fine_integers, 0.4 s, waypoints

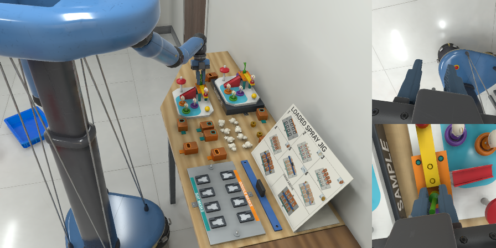R 581 -388 896, -33 -13 -93, -37 93 0, 17. L 389 398 860, 0 0 -100, 4 -100 0, 37. Base. Camera -948 -574 1894, 75 13 -64, 18 -98 1
58123,-38812,89646,5258,-27324,992,1698,38920,39843,85996,31409,641,-16,3721,0,0,0

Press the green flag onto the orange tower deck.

58081,-38852,89671,5256,-27315,972,2798,38907,39846,85989,31407,640,-13,3721,3,0,2
